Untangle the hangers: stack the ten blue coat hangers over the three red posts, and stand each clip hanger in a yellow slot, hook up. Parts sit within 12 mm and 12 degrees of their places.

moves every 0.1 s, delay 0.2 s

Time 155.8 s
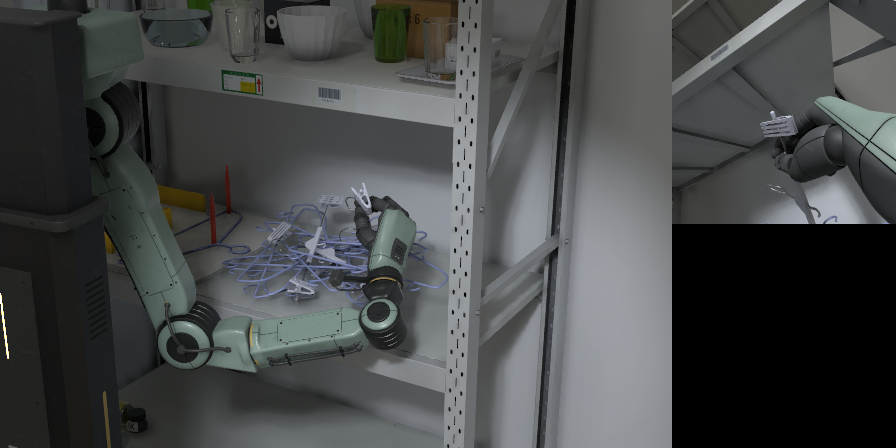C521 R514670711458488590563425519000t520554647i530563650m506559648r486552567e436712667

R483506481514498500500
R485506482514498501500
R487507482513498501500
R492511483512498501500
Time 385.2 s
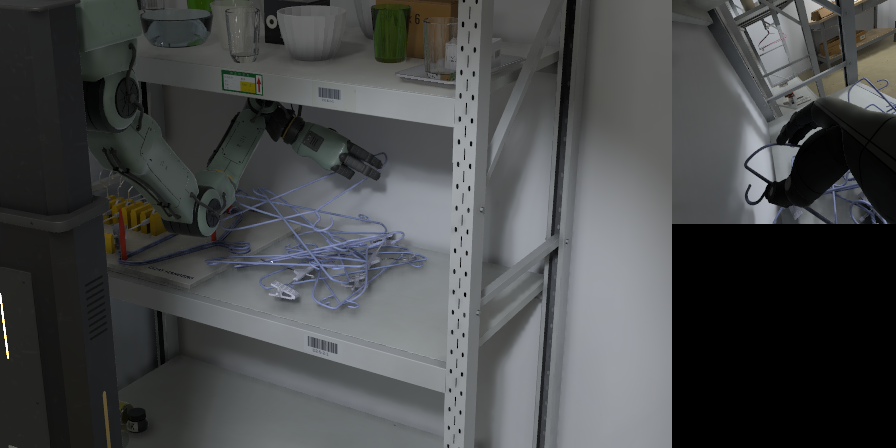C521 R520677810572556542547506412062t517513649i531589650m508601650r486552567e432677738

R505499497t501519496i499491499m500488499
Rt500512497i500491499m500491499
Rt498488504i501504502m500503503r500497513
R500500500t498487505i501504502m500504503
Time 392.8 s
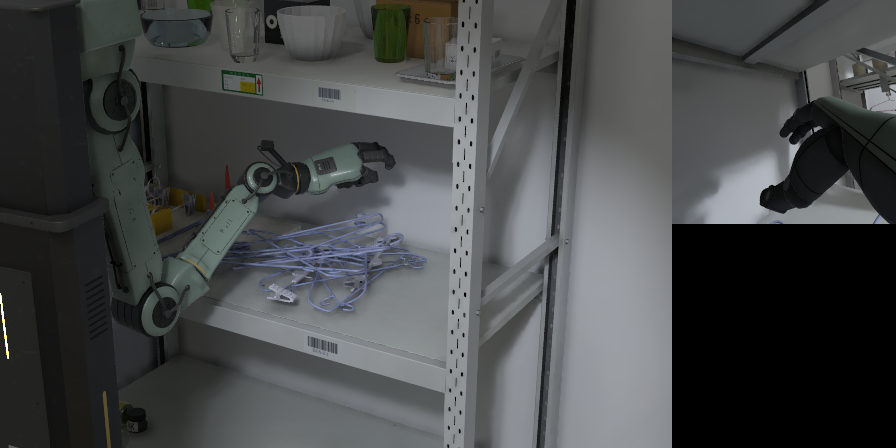C521 R518673780552547571579442481083t520505649i531607650m508607650r487549580e416706684

R503503490492489498500
R503503490492489498500
R504503490492489498500
R504503490491488498500
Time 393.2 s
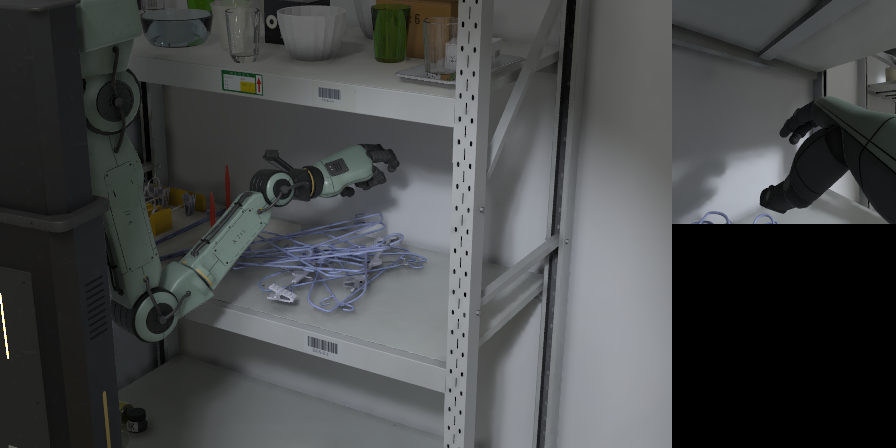C521 R519675776541555573579438502083t520505649i531607650m508607650r487549580e417706681

R504504489490487497500
R504504489490486497500
R504503489490485497500
R505504487487483497500
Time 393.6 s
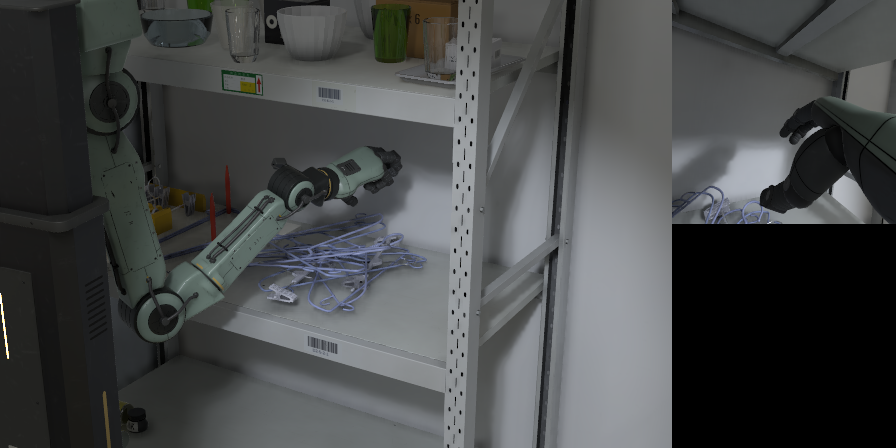C521 R521677771529564571573437526083t520505649i531607650m508607650r487549580e421706681

R506506485484480496500
R506506483483478496500
R506506483483477496500
R506506483483477496500
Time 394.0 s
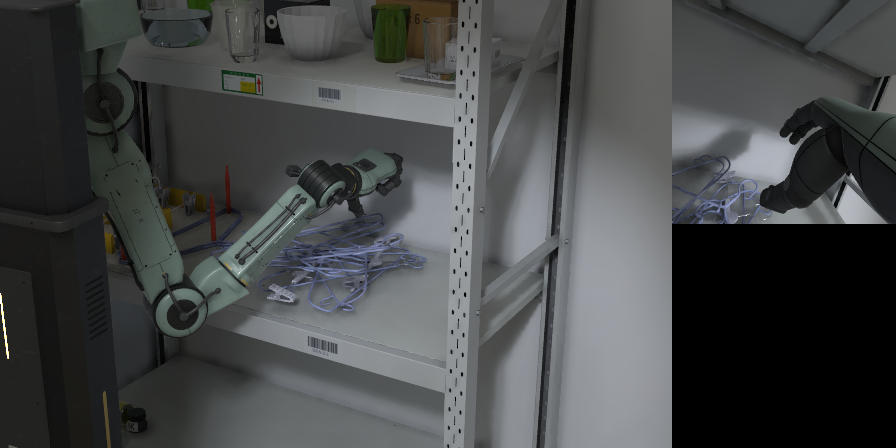C521 R522680764514578561557443559083t520505649i531607650m508607650r487549580e435702683

R506506484483478497500
R506506484483478497500
R506506485483478496500
R506506485483479496500
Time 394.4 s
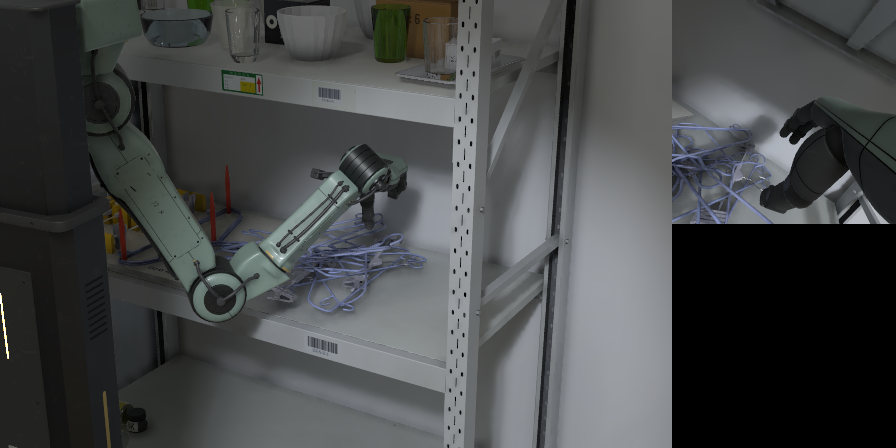C521 R524683756502590543527458587083t520505649i531607650m508607650r487549580e452695685

R504506487484481497500
R502504491489488498500
R501502496494494499500
R501500498
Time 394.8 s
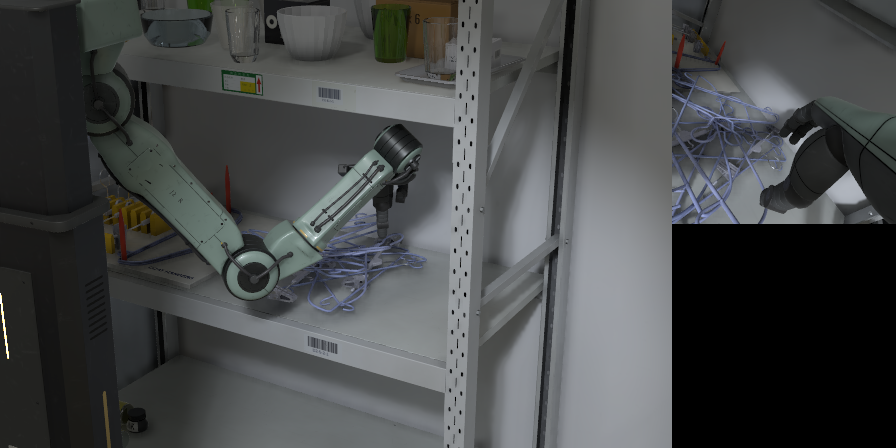C521 R526686749498597523500477597083t520505649i531607650m508607650r487549580e464687688

R500499500499499500500
R500500500
hold
R499500501t500499500i500502500m500502500
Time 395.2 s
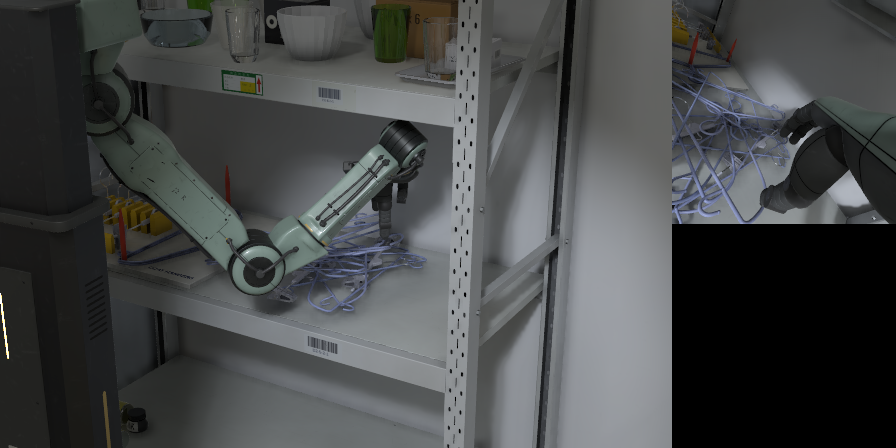C521 R526686749498598520498480598083t520505649i531607650m508607650r487549580e466686688

R497500506500499500500t500495500i500505500m500506500
R493501513500497500500t500492500i500508500m500509500
R486501526501494499500t500491500i500509500m500509500
R480501539501491497500
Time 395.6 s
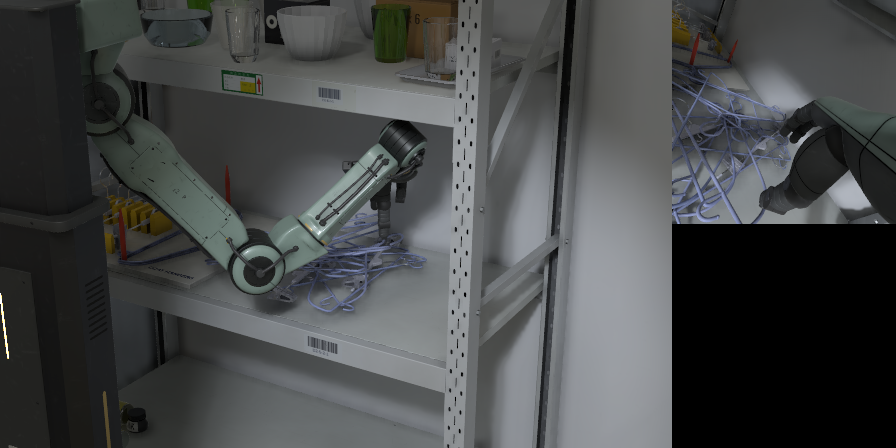C521 R524687751497598520496480598094t519500649i531612650m508613650r487549580e465686690

R476504547500490496500
R475507550499490494500
R477512550497492491500
R480516549495495488500
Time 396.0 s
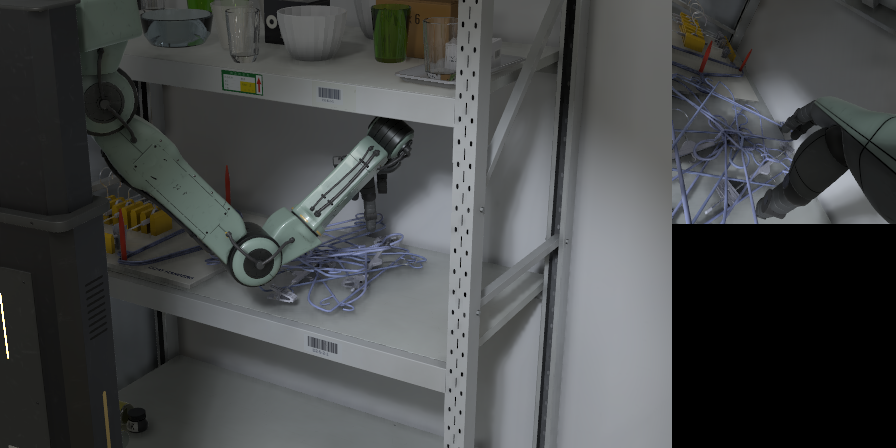C521 R515689771500598519480481596105t519494649i531619650m508618650r487549580e462685700

R481520550495496486500
R481522551494496484500
R482521548494496485500
R484517541495496487500
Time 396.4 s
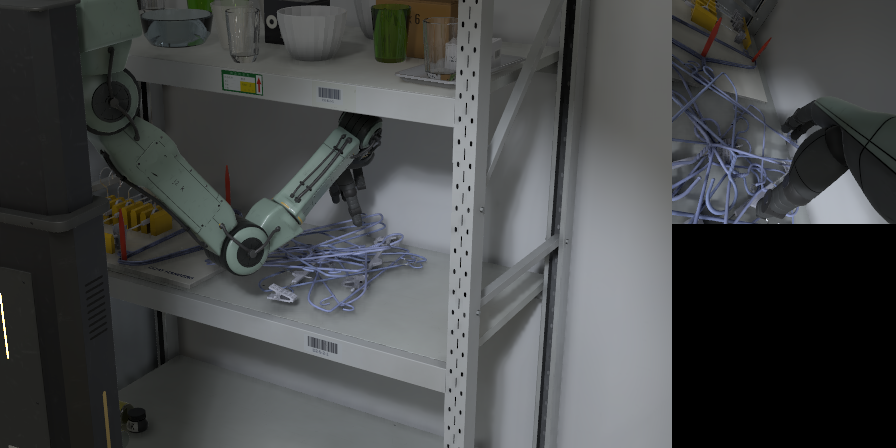C521 R507697793519598511470495595105t519494649i531619650m508618650r487549580e453686712

R489511528497497490500
R494506515499499494500
R498502505
R500500501
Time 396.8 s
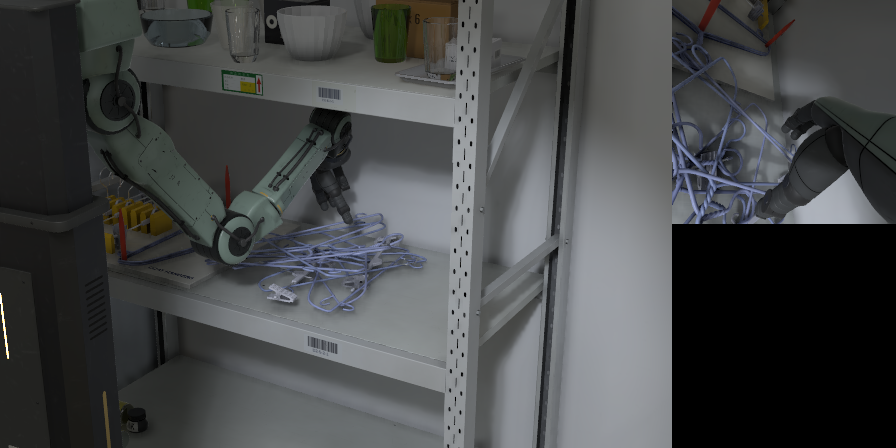C521 R502703806533594506466506594105t519494649i531619650m508618650r487549580e448685719

hold
hold
R502506500
R505512500
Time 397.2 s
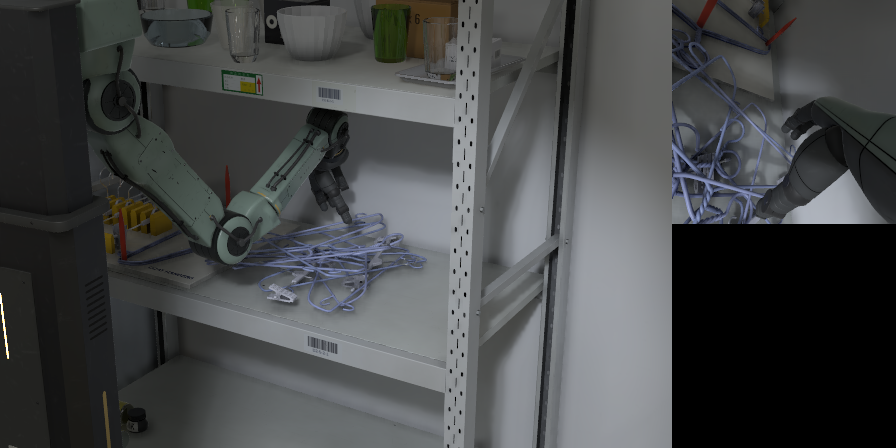C521 R502703807533594506466506594105t519494649i531619650m508618650r487549580e448685719

R507519501500499500500
R508523502
R506519501
R503511500
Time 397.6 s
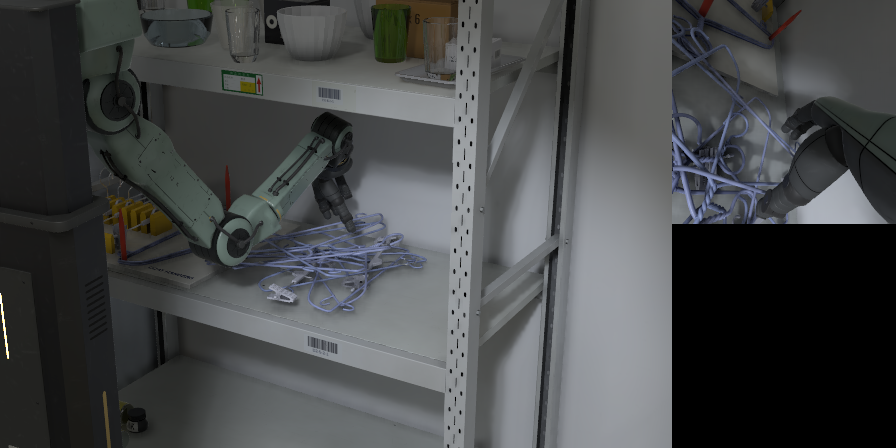C521 R505711807533594506466506594105t519494649i531619650m508618650r487549580e448686718

R501504500
hold
hold
Rt500503500i500496500m500497500
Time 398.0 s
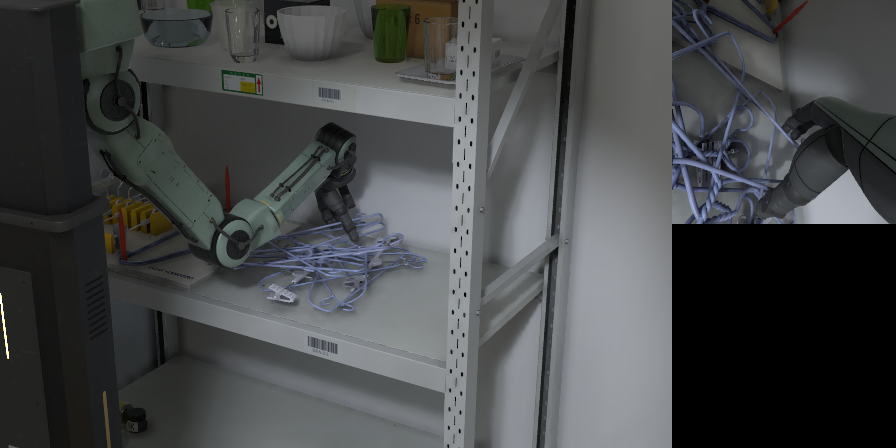C521 R506714807533594506466506594105t519494649i531618650m508618650r487549580e448686718

Rt500505500i500494500m500495500
Ri500495500m500495500
Rt500504500i500495500m500495500
Rt500505500i500494500m500495500
Ri500494500m500495500
Rt500499500i500499500m500495500
